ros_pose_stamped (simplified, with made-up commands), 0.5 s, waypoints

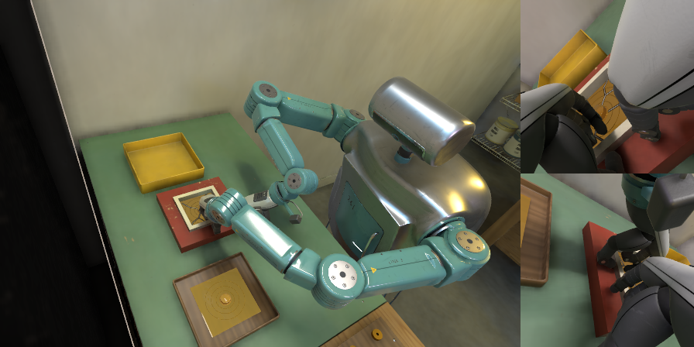R 485 -74 43, 0 1 -100, 89 -45 0, 72, tips 15 -12 123, 15 105 124, 6 44 75. L 589 -117 26, 1 0 -100, -19 98 0, 15, tips 17 -26 106, 17 -68 107, 6 -43 74. Base. Camera 764 431 782, -35 -64 -68, -93 34 16
right_pose: {position: {x: 0.4848, y: -0.0737, z: 0.0425}, orientation: {x: -0.852, y: -0.523, z: -0.001, w: 0.003}}
right_gripper: {position: 0.0720}
right_thumb: {thumb_x: 0.0152, thumb_y: -0.0123, thumb_z: 0.1230}
right_index: {index_x: 0.0152, index_y: 0.1054, index_z: 0.1237}
right_middle: {middle_x: 0.0061, middle_y: 0.0440, middle_z: 0.0747}
left_pose: {position: {x: 0.5890, y: -0.1165, z: 0.0257}, orientation: {x: -0.098, y: 0.995, z: -0.002, w: 0.002}}
left_gripper: {position: 0.0146}
left_thumb: {thumb_x: 0.0168, thumb_y: -0.0261, thumb_z: 0.1063}
left_index: {index_x: 0.0171, index_y: -0.0679, index_z: 0.1074}
left_middle: {middle_x: 0.0063, middle_y: -0.0435, middle_z: 0.0744}
base: {forward: 0.0000, left: 0.0000, turn_left: 0.000}

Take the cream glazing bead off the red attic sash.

right_gripper: {position: 0.0715}
right_thumb: {thumb_x: 0.0150, thumb_y: -0.0120, thumb_z: 0.1231}
right_index: {index_x: 0.0155, index_y: 0.1057, index_z: 0.1242}
right_middle: {middle_x: 0.0063, middle_y: 0.0437, middle_z: 0.0748}
left_pose: {position: {x: 0.5891, y: -0.1164, z: 0.0226}, orientation: {x: -0.098, y: 0.995, z: -0.002, w: 0.003}}
left_gripper: {position: 0.0149}
left_thumb: {thumb_x: 0.0169, thumb_y: -0.0260, thumb_z: 0.1063}
left_index: {index_x: 0.0166, index_y: -0.0680, index_z: 0.1074}
left_middle: {middle_x: 0.0068, middle_y: -0.0435, middle_z: 0.0742}
